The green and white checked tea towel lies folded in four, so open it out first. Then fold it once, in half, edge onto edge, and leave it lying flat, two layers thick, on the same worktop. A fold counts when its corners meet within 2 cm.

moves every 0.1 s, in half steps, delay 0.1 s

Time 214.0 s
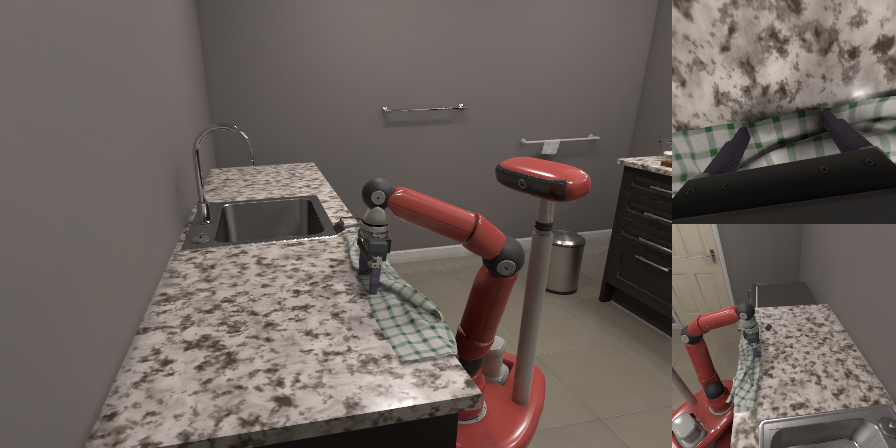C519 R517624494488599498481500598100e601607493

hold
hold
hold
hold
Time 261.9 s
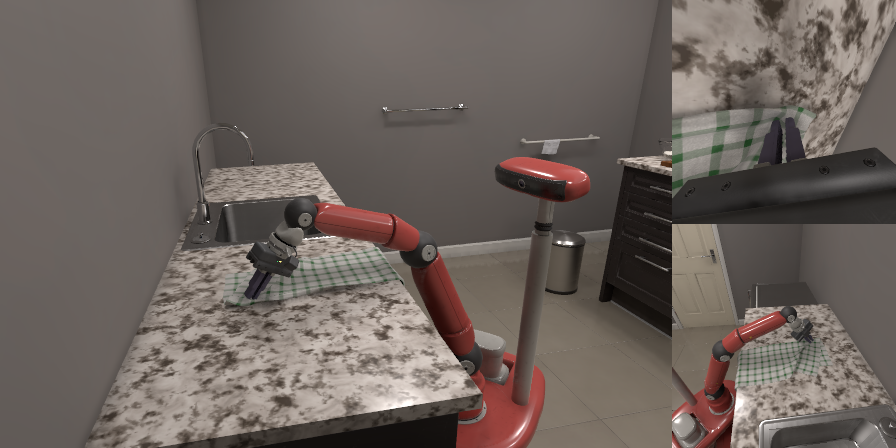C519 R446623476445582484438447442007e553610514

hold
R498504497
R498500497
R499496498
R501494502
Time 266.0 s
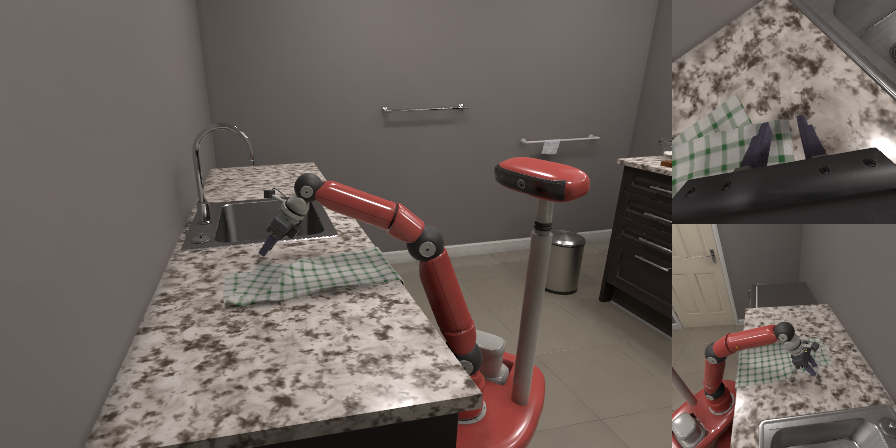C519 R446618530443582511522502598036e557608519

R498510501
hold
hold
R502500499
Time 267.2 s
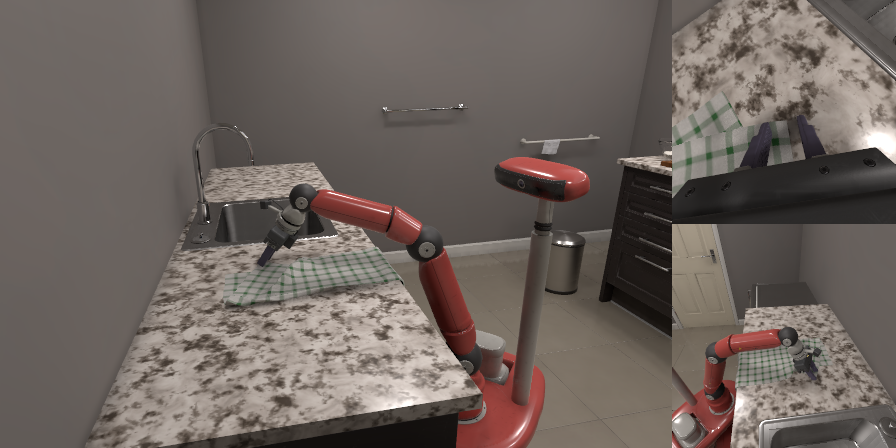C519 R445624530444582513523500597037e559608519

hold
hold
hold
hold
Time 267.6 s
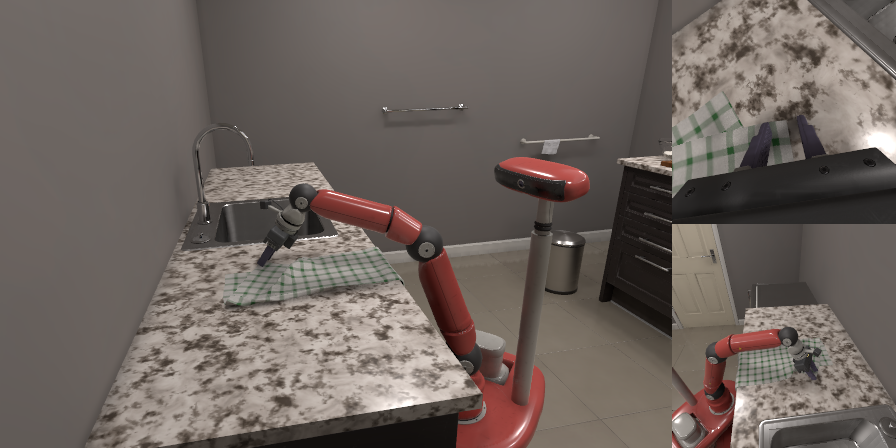C519 R445623530445583513523500597036e558608519

hold
R500500493
R499502487500500500464
R497502481
R497502481
R498502489
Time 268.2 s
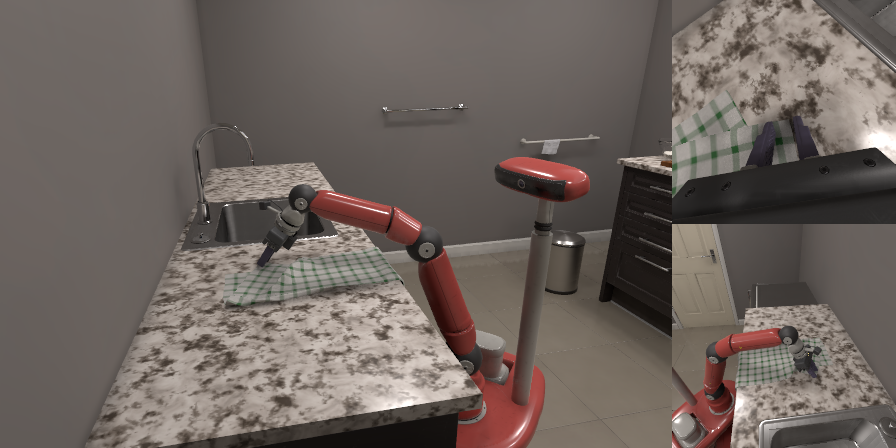C519 R444624528445583513523500597019e557608518

hold
hold
R501502502499500498500
R502488499496498498500
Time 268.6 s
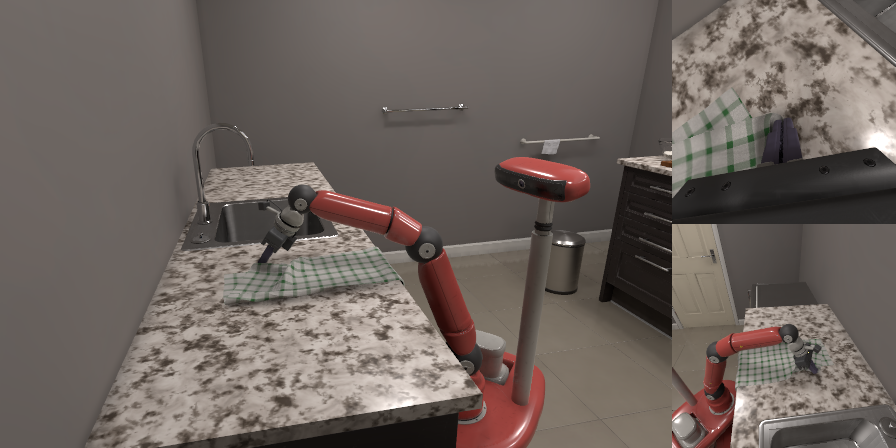C519 R444623526445582513522500597002e557608518

R504472495492498498500
R507460493488496500500
R507458493489496502500
R506474494493498500500
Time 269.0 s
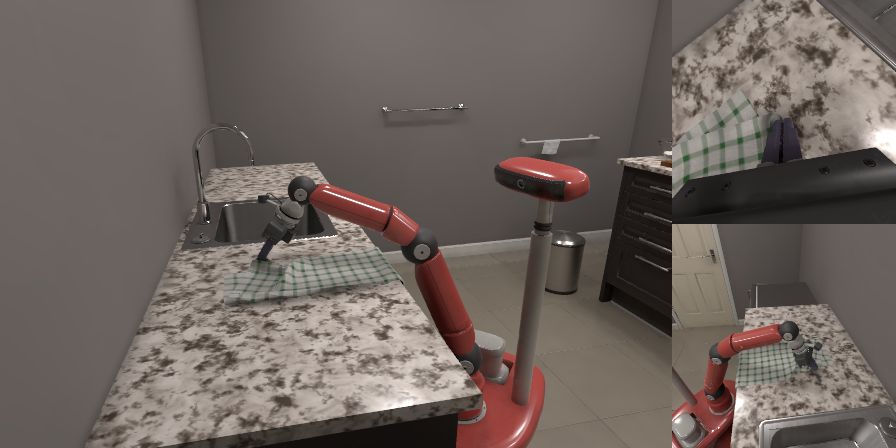C519 R445617525445583506521506598002e555609519

R503490498
hold
R503498501
hold
R506480487503494508500
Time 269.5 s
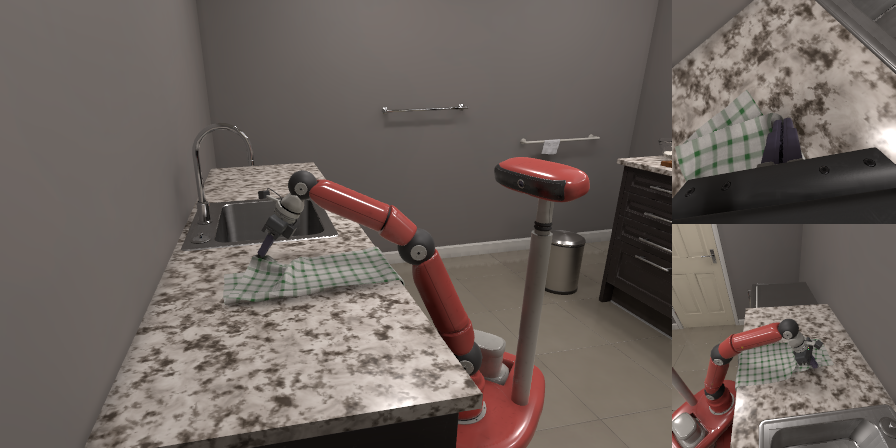C519 R445615525445584505520508598002e553610519

R513450468504488517500
R517430453504484524500
R517430449505482526500
R516434447504482524500
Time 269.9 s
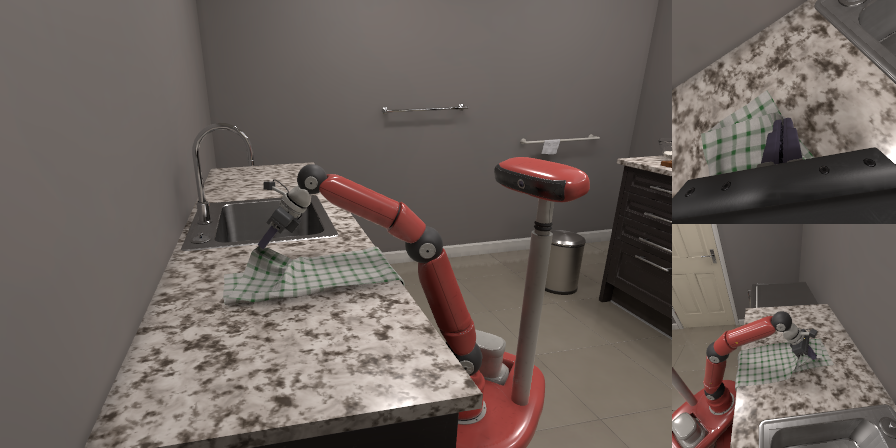C519 R448604516434575501509507599002e560607517

R518436443502482522500
R518438439503482519500
R518442436502482518500
R519448433501482516500
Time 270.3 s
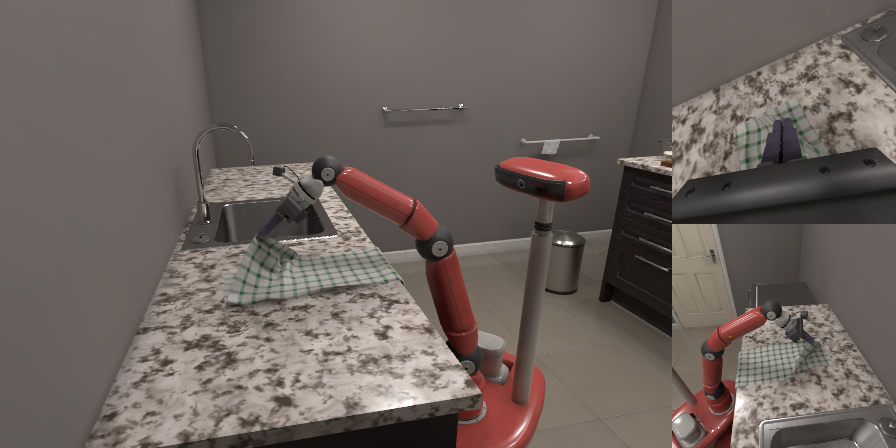C519 R451592505425566494497505600002e564606516

R522452431501482516500
R523460425500482512500
R525470424498482508500
R526476422498482504500
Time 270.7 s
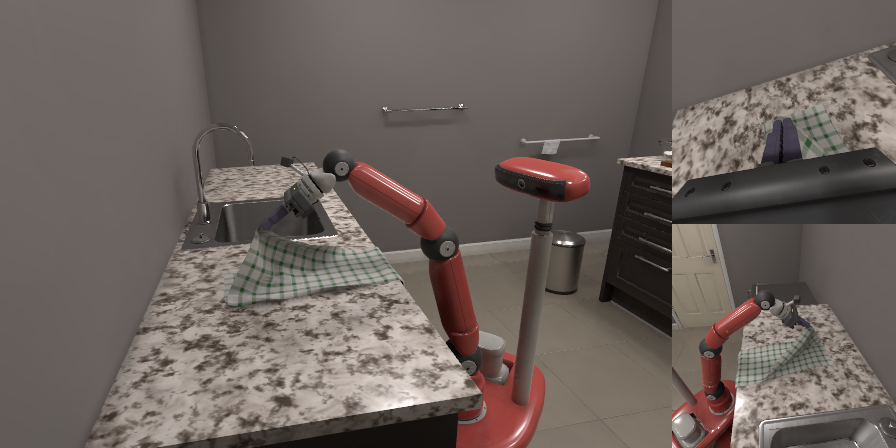C519 R456583488420558483482504598002e567605513

R528478422498482504500
R521486441498486504500
R510492472
hold
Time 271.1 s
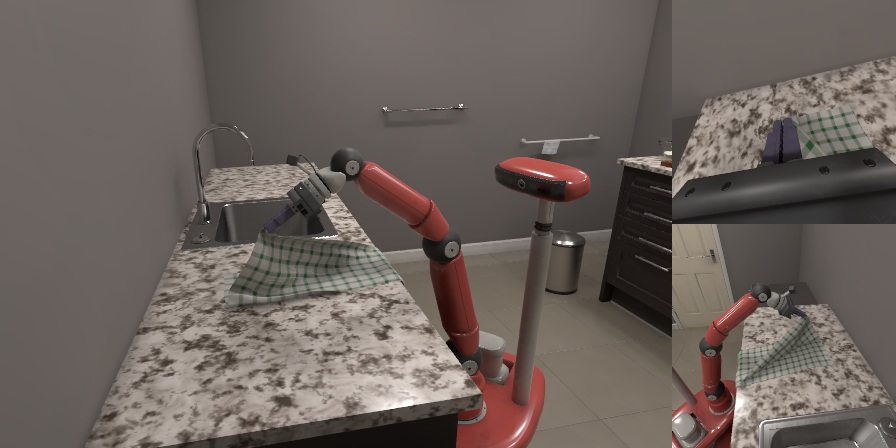C519 R460580476421556475474505596002e568605512

hold
hold
hold
hold
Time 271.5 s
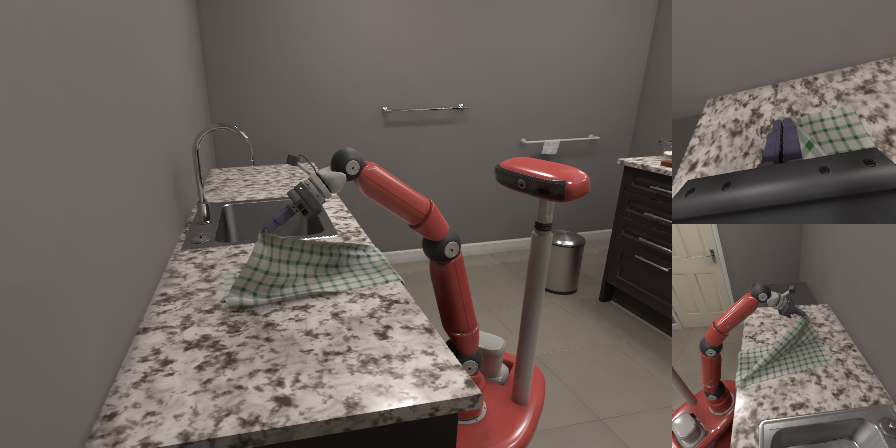C519 R460580476421556475473505596002e567605512

R499500503
hold
hold
hold
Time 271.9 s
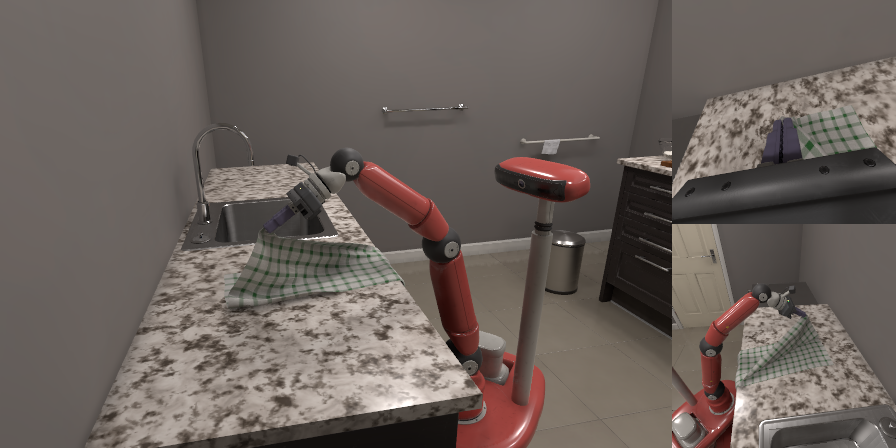C519 R460580476421556475473505596002e567605512

hold
hold
hold
hold
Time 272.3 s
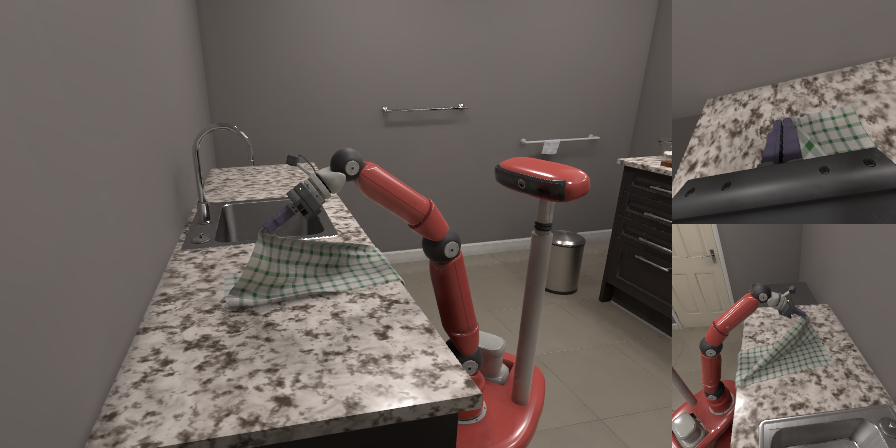C519 R460580476421556475473505596002e567605512

hold
R505490482501496502500
R511482465499492503500
R516482454498490504500
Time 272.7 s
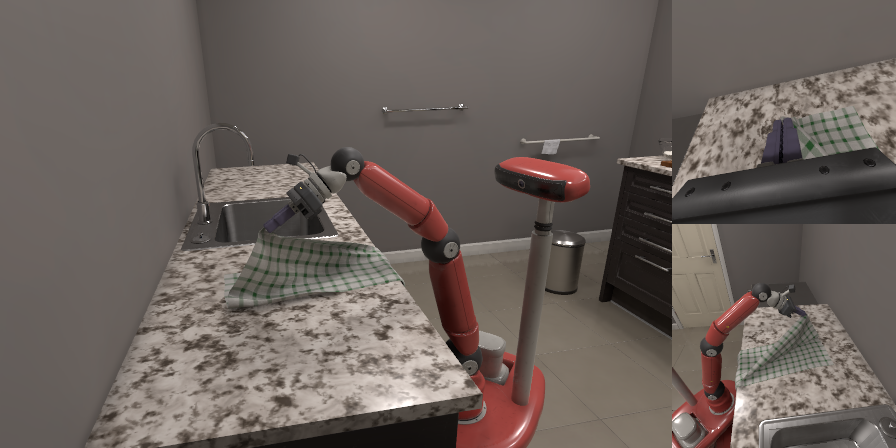C519 R460579474421555474472505596002e567606511

R517488453498488501500
R521494455500488500500
R521500458499490498500
R516498473
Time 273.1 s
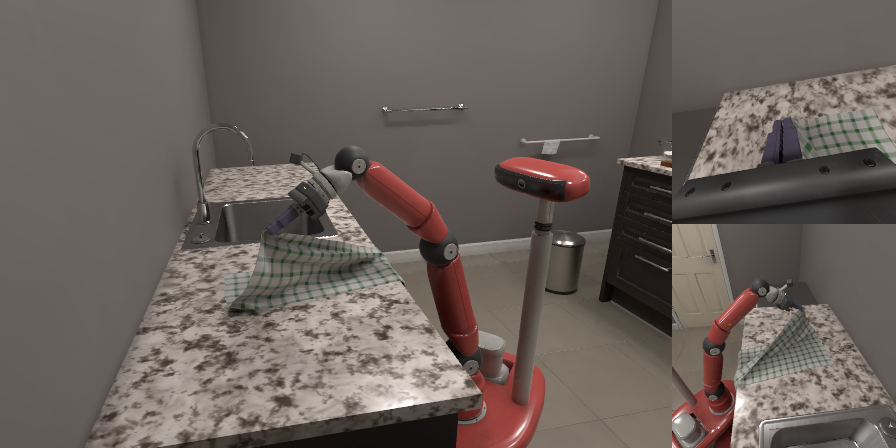C519 R464577464423555468465505593002e565606509

hold
R501498502500498500500
hold
hold
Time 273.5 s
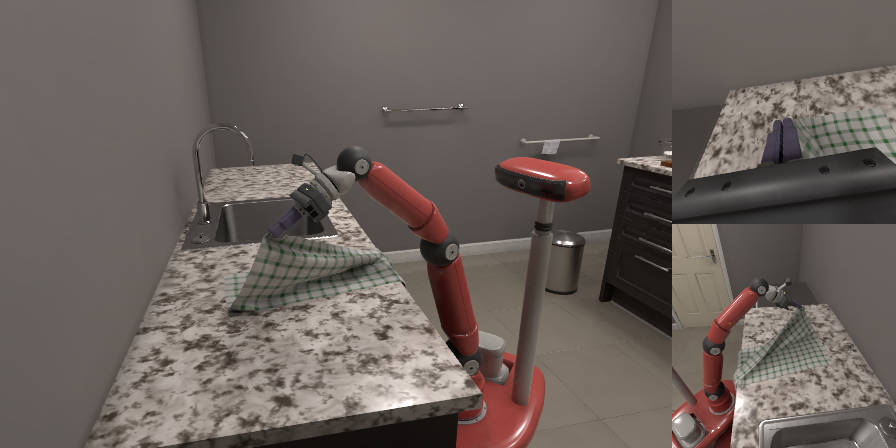C519 R465577462424555466463506593002e565606509

hold
hold
hold
hold
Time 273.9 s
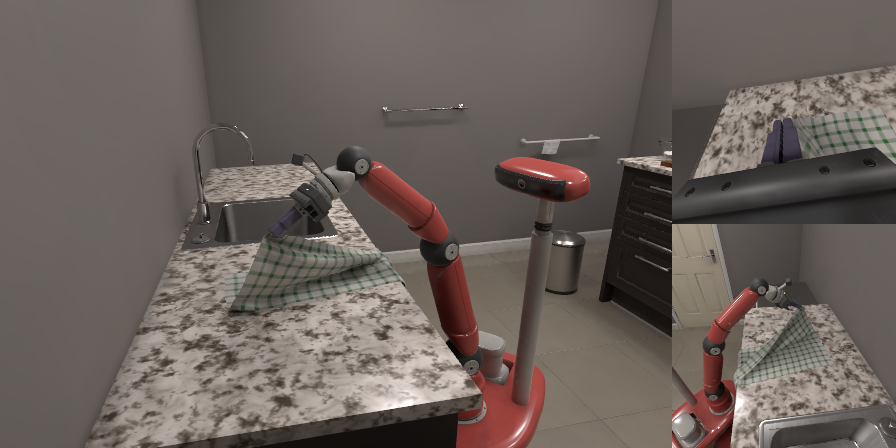C519 R465577462424555466463505593002e565606509

hold
hold
hold
hold
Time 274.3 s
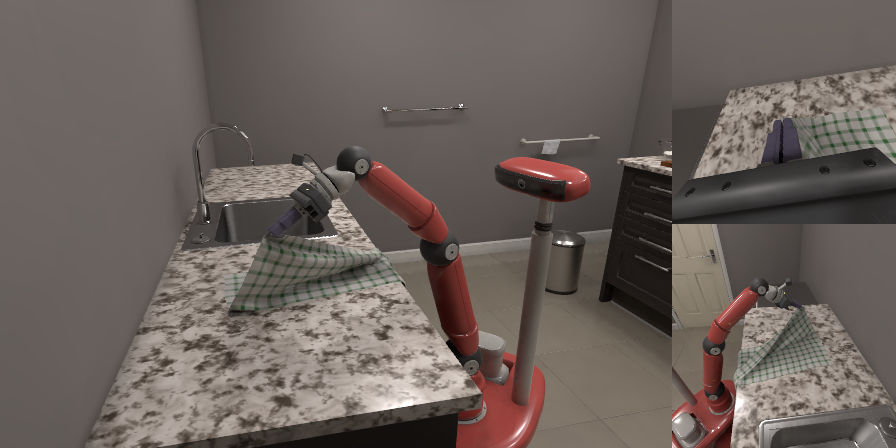C519 R465577462424555466463505593002e565606509

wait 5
R479504530504504502500
R459510558508508505500
R447514572509508506500
R448516571510508508500
R446522568510510505500
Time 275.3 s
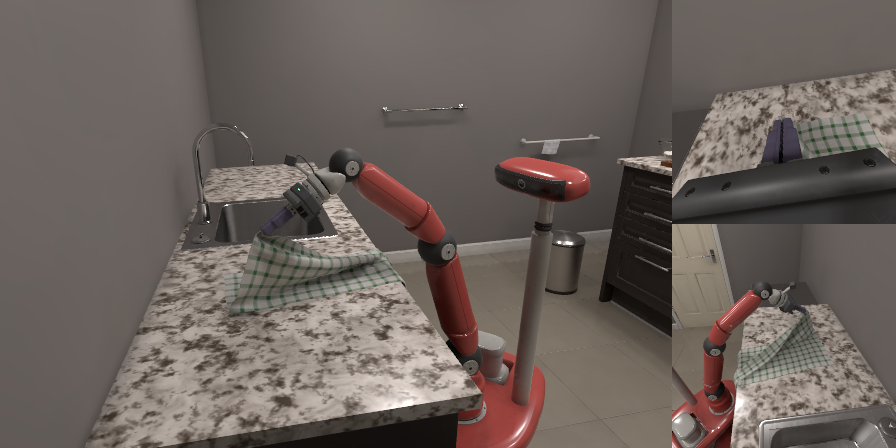C519 R456579473420554473467499594002e564606511

R447526565509510503500
R446532563511508502500
R447534562511506502500
R450540559510506501500
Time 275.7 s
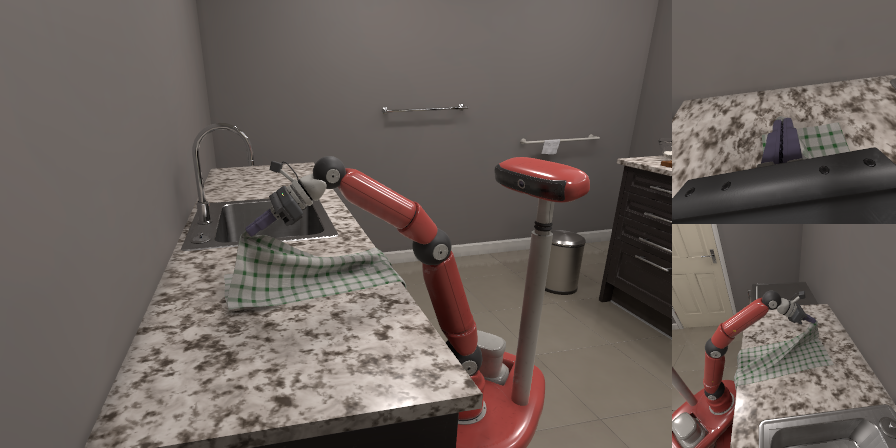C519 R445586486418554482473491596002e560607513

R452548555508506497500
R455554553508506495500
R457560551508506495500
R459564548507506493500
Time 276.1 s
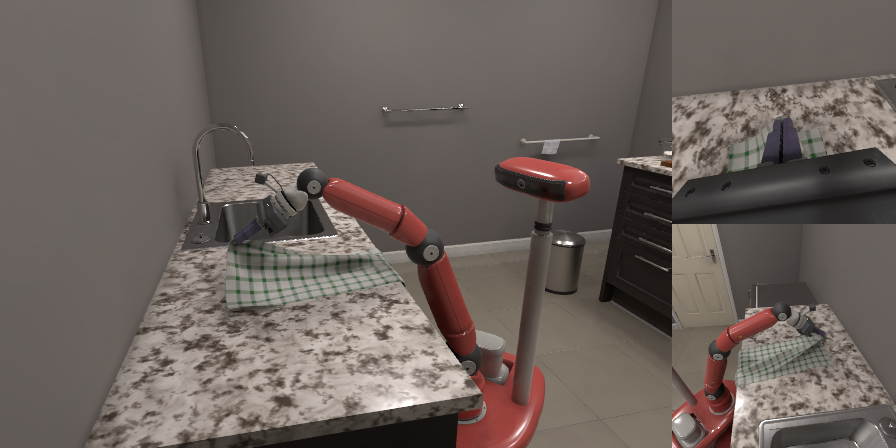C519 R434596497418557489477486596002e555609515

R463564543506506494500e481508515
R468564539506506494500e485506514
R474566533504506495500
R481558526
